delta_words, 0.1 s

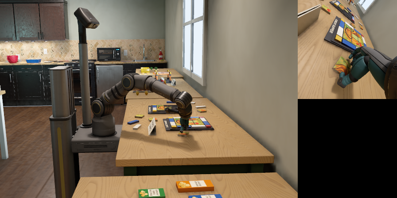R 170 455 1477, -8 100 4, 37 -1 93, 33, tips 13 8 92, 13 71 93, 5 36 62. Base. Camera 476, 0 19 98, 100 1 0

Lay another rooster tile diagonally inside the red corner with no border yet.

R down 3 tipaway 0t499500500i500500500m500500500 B500500500
